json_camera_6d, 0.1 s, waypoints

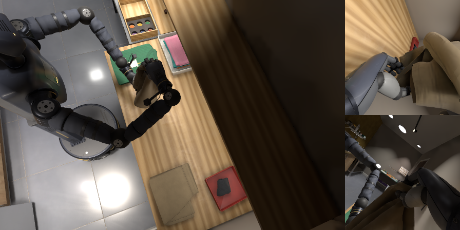R -127 -224 956, -41 -38 83, -30 -80 -52, 0, tips 23 45 121, 21 62 127, 5 55 125, -13 50 121, -28 52 109. L -193 -143 1215, 21 82 -53, -68 -27 -68, 42, tips 15 -19 124, 21 -75 125, 4 -76 125, -12 -77 122, -28 -78 110. Base. Camera 2136, 7 -31 -95
{"right": {"position": [-0.127, -0.224, 0.956], "rotation": [-0.860, 0.460, -0.219, -0.298, -0.803, -0.517], "gripper": 0.000, "thumb": [0.023, 0.045, 0.121], "index": [0.021, 0.062, 0.127], "middle": [0.005, 0.055, 0.125], "ring": [-0.013, 0.050, 0.121], "little": [-0.028, 0.052, 0.109]}, "left": {"position": [-0.193, -0.143, 1.215], "rotation": [0.704, -0.504, -0.501, -0.679, -0.270, -0.683], "gripper": 0.042, "thumb": [0.015, -0.019, 0.124], "index": [0.021, -0.075, 0.125], "middle": [0.004, -0.076, 0.125], "ring": [-0.012, -0.077, 0.122], "little": [-0.028, -0.078, 0.110]}, "base": [0.000, 0.000, 0.000]}

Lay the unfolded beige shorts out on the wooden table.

{"right": {"position": [-0.127, -0.225, 0.955], "rotation": [-0.860, 0.461, -0.219, -0.299, -0.802, -0.517], "gripper": 0.000, "thumb": [0.022, 0.075, 0.102], "index": [0.019, 0.033, 0.114], "middle": [0.005, 0.045, 0.120], "ring": [-0.013, 0.051, 0.121], "little": [-0.028, 0.053, 0.109]}, "left": {"position": [-0.193, -0.143, 1.214], "rotation": [0.704, -0.504, -0.500, -0.679, -0.270, -0.683], "gripper": 0.042, "thumb": [0.015, -0.018, 0.124], "index": [0.021, -0.075, 0.125], "middle": [0.004, -0.076, 0.125], "ring": [-0.012, -0.077, 0.122], "little": [-0.028, -0.079, 0.110]}, "base": [0.000, 0.000, 0.000]}
